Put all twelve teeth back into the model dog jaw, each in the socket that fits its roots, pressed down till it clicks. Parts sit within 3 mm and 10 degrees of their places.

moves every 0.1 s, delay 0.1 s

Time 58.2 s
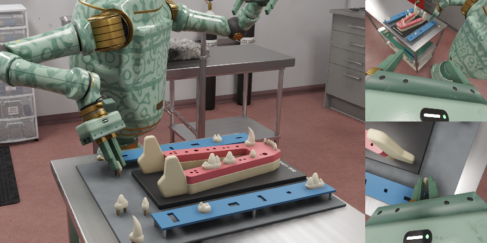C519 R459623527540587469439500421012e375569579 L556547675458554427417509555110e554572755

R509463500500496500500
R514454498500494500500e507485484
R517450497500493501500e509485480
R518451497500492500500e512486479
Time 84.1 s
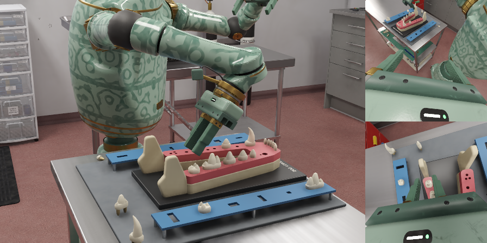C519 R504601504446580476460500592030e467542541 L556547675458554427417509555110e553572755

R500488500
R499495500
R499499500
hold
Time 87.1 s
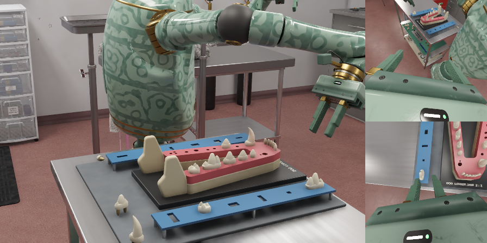C519 R576597515453580463437500578030e531539542 L581547693478554419405509531110e558572770

R484499482501502499500
R475499470501503499500
R467500461501504499500
R462501456501504499500
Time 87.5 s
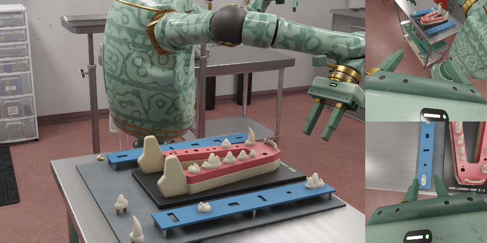C519 R570597508453581464439500579038e525540539 L581547693478554419405509531110e558572770

R458503454501504498500
R455506456501505498500
R453508458501506498500
R450512464501506499500
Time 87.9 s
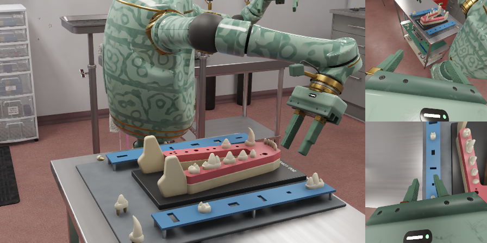C519 R554598489453583469444500583038e512543532 L581547693478554419405509531110e558572770

R448516470501506498500
R446522479501506498500
R446525488501506498500
R448527495501506498500
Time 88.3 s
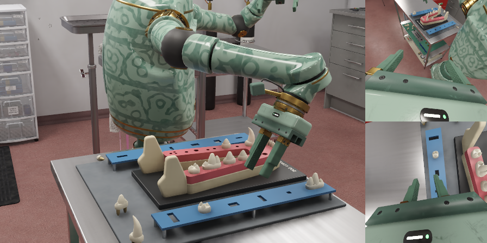C519 R532605476453585475452500588038e496552528 L581547693478554419405509531110e558572770

R453525500501506498500e459513501
R465520503501505498500e469505502
R476515503e480500501
R489508502
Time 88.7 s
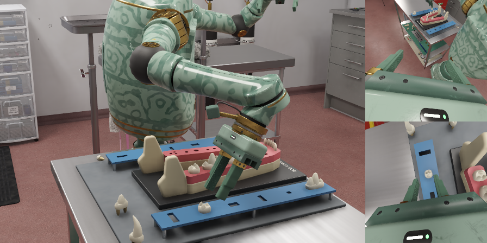C519 R512614475454586480460500592038e480559529 L581547693478554419405509531110e558572770

R497502501500501500500
hold
hold
R498503498501499500497
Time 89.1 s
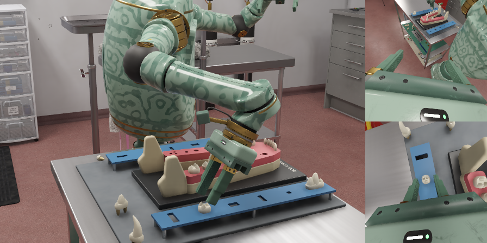C519 R509616476454586480461500592038e477559529 L581547693478554419405509531110e558572770

R495507496501498500497
R495509496500498500500
R497509498
R499506499500499500500e501497499
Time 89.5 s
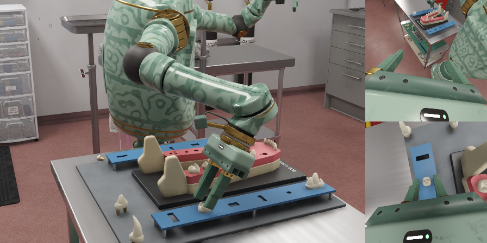C519 R508619474454587480459500591035e477559529 L581547693478554419405509531110e558572770

R500504500e500495500
Re501496499
R500501500
hold
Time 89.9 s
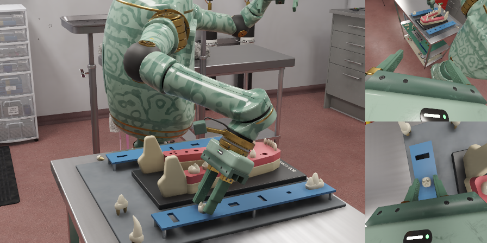C519 R508621474454587479459500591035e477558529 L581547693478554419405509531110e558572770

hold
hold
R500500501500500500465
hold
hold
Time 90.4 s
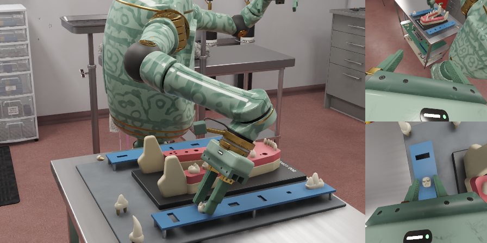C519 R508621474454586479459500591029e478558529 L581547693478554419405509531110e558572770

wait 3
R499500500
Re501493500 Le500500500
hold
Re502489499 Le500500500
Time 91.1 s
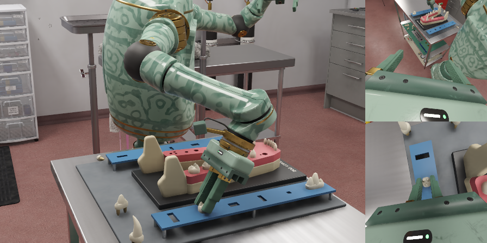C519 R508621474454587479459500591021e478557529 L581547693478554419405509531110e558572770

R499501500
Re503489500 Le500500500
R498501501
R498501501501500500500e504490500
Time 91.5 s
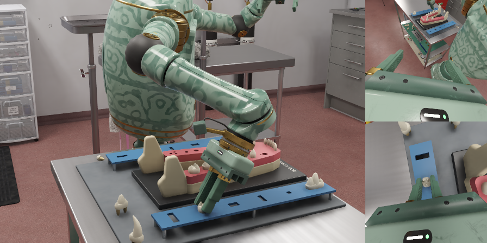C519 R508621474454587479459500591021e479553528 L581547693478554419405509531110e558572770

Re505489500
R498502501
R497502501e504492500
Re505490500
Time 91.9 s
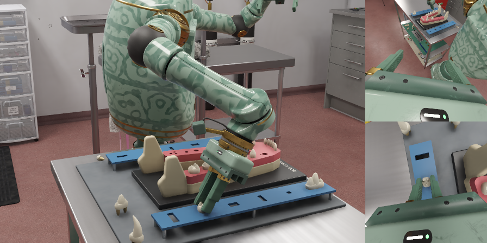C519 R508621474455587479458500591021e480549528 L581547693478554419405508531110e558572770

Re507489500
R497502501501501501500e507490501
R496502501e507490501
Re507490501
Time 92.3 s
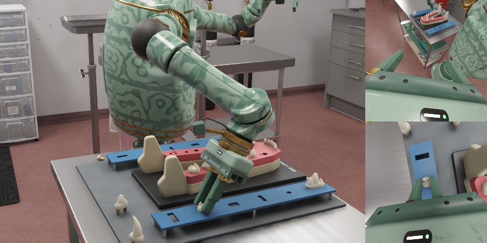C519 R509620474455587479458501591021e482545529 L581547693478554419405509531110e558572770

R495502501e509489501
Re508489502
R494502501501501501500e509489502
Re512488502
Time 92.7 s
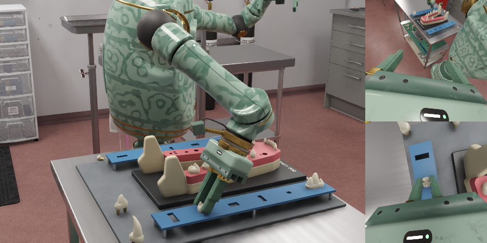C519 R509620474455587479458501591021e486540529 L581547693478554419405508531110e558572770

R493502501e514487503
Re515488503
R492502501e517488504
Re518489504
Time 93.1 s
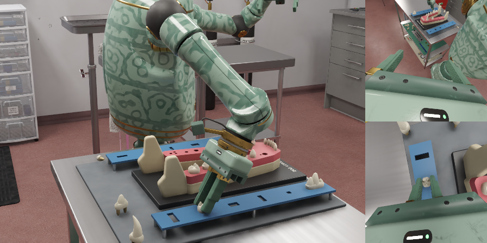C519 R510620474456587479458501591021e491535530 L581547693478554419405508531110e558572770

R491501501500502502500e520489505
Re520491505
R490500500e522492506
R490497500e520492506
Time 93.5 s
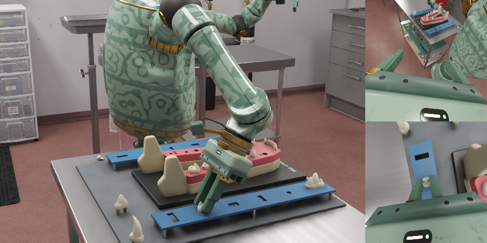C519 R510621474457588479458501591021e498529533 L581547693478554419405508531110e558572770

R490487501500502503500e512489506
R489477503500505503500e505486506
R489473508500512503500
R491475514501520502500
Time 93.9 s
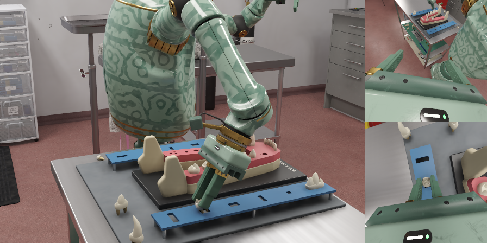C519 R509617474455587480460501592021e503525535 L581547693478554419405508531110e558572769

R495478516500526501500
R495479517500530500500
R494480519500531500500
R493479520500532500500
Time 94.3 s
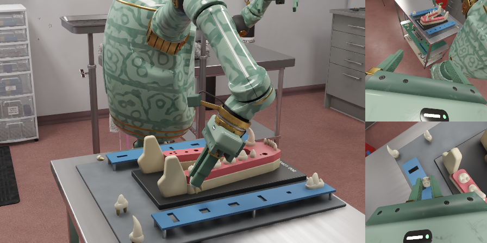C519 R506608481450587497493500600021e505521537 L581547693478554419405508531110e558572770

R494480521500532501500
R494481520501531501500
R495480520501532500500
R495481520500532500500
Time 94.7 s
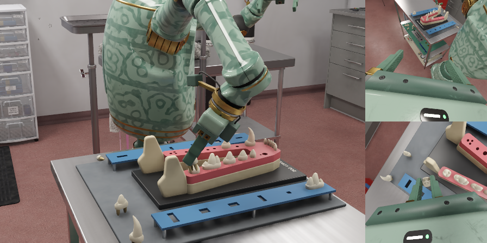C519 R504600489454587519538500592021e505519538 L581547693478554419405509531110e558572770

R494485520500531501500
R494490521501531501500
R495495521501531500500
R495499521500531500500
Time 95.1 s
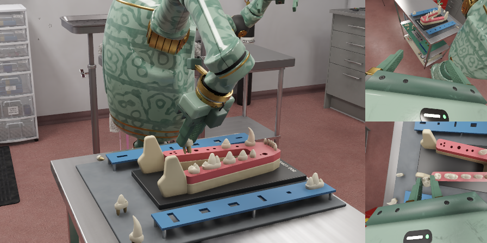C519 R503593497467587538575500566021e501515539 L581547693478554419405509531110e558572770

R495501520500531500500
R495502520500531500500e482490504
R495505521500531500500
R495507521500531500500e490489507
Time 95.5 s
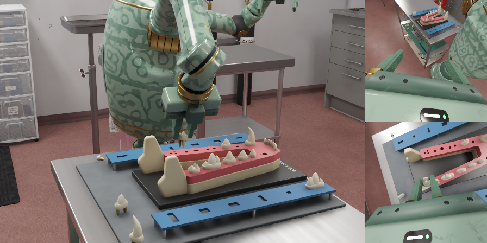C519 R501593506487587548596500526021e495511541 L581547693478554419405509531110e558572770

R495508521501532500500e498489508
R495508521501532500500e508489509
R495508520500531500500e518490509
R496508520500531501500e525494508
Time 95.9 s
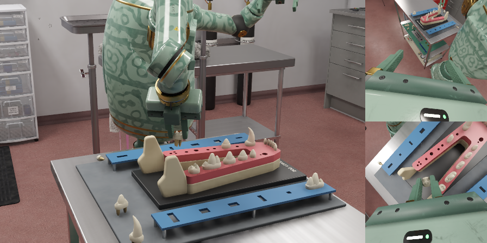C519 R499597514510586550598500481021e494506545 L581547693478554419405509531110e558572770

R496508520500531501500e529499507
R496508520500531500500e531503505
R496508520500531500500e531508502
R496508518500530500500e530512500
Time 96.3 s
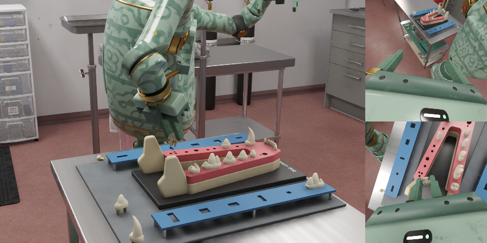C519 R497601523530586541580500440021e505505547 L581547693478554419405509531110e558572770

R496510517500529500500e527516498
R497510515500525500500e517513498
R498508512500519500500
R499505508500512500500
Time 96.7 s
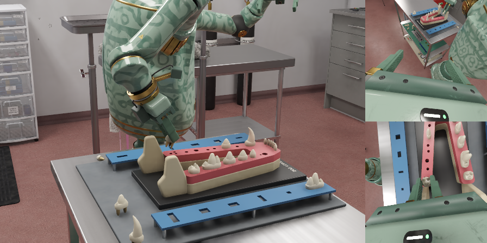C519 R495605530544586525549500413021e516511547 L581547693478554419405509531110e558572770

R499502504
hold
R500500500500500500500
hold
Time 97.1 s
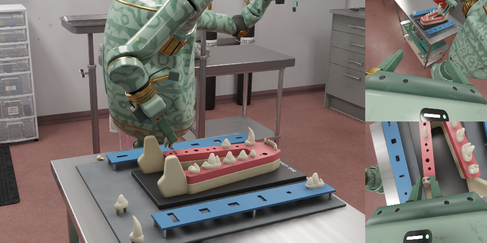C519 R495607532546587520539500408021e516511547 L581547693478554419405509531110e558572770

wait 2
R501501499500499500500
R503502498500498499500
R504503497500497499500
R504503497
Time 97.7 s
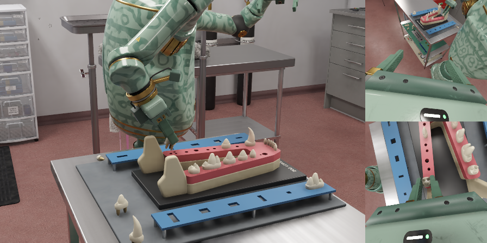C519 R495607531546586520540500408021e516512547 L581547693478554419405509531110e558572770

R502503499
R500504500
R499506500500499500500
R500506500
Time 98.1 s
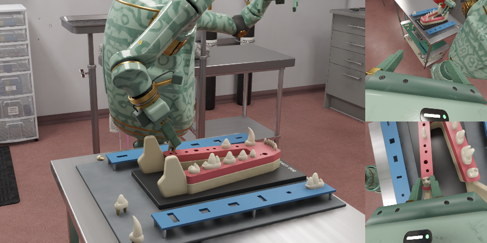C519 R496609531546586521542500409021e516513546 L581547693478554419405509531110e558572770

R500508500
R500511500500500501500
R500501498500500500500
R500500499500500501500
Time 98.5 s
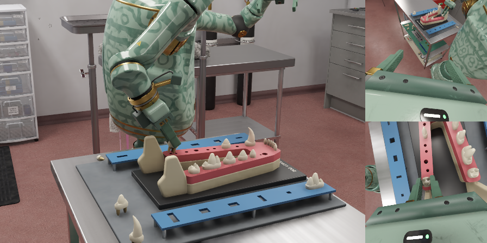C519 R496609531547586521543499410021e516513545 L581547694478554418405509531110e558572770

hold
hold
hold
hold
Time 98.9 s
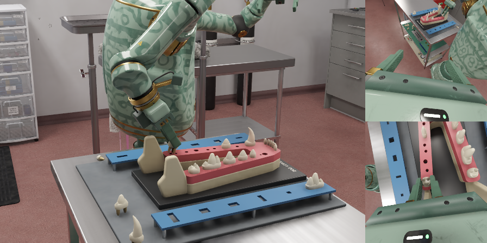C519 R496609531546586521543499410021e516513546 L581547693478554419405509531110e558572770

hold
R500501500
hold
R500502500
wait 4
R499502500
R500503501
hold
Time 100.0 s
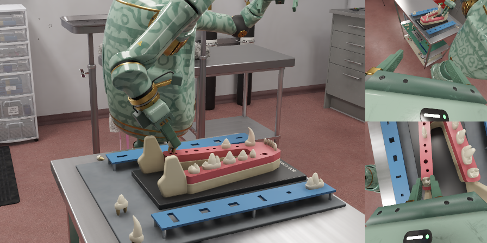C519 R496609531546586521543499410021e516513546 L581547693478554419405509531110e558572770

R501502500
hold
hold
R501502499
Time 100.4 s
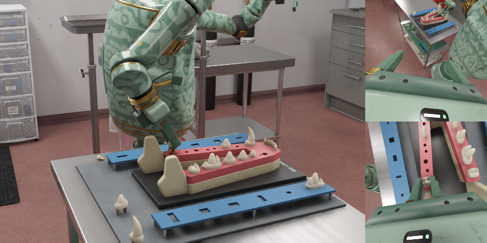C519 R496609531546586521543499410021e516513546 L581547693478554419405509531110e558572770

R500502498
hold
R499502499
hold
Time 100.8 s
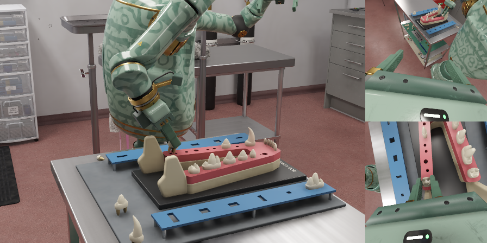C519 R496609531546586522543500410021e516513546 L581547694478554419405509531110e558572770

R498503499
R498502500
hold
R499502501
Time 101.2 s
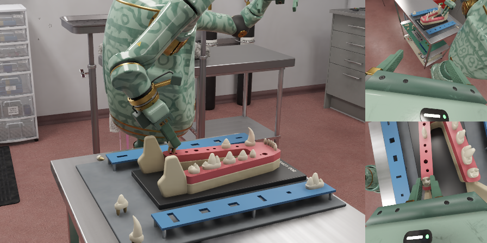C519 R496609531547586521543499410021e516513545 L581547694478554419405509531110e558572770

R498502502
R499502502
R500502502
hold
